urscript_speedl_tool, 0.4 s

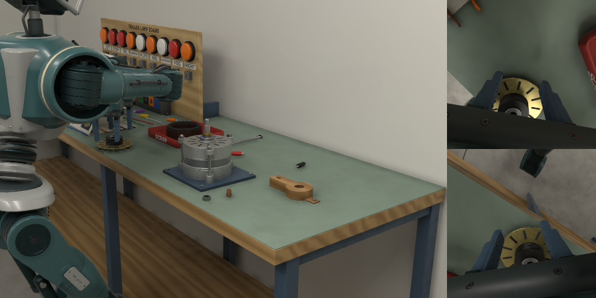R -375 509 1791, 0 100 -1, -99 1 13, 56. L -355 507 1931, 1 100 0, 99 -1 -16, 56. Base. Camera 1412, 0 29 96, 100 0 0

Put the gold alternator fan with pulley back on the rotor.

speedl(in_tool([-0.002, -0.003, 0.041, 0.00, 0.00, 0.00]), a=5) # right
rq_move(125) # right
speedl(in_tool([-0.001, 0.002, 0.040, 0.00, 0.00, 0.00]), a=5) # left
rq_move(126) # left
set_base([0.000, 0.000, 0.000])
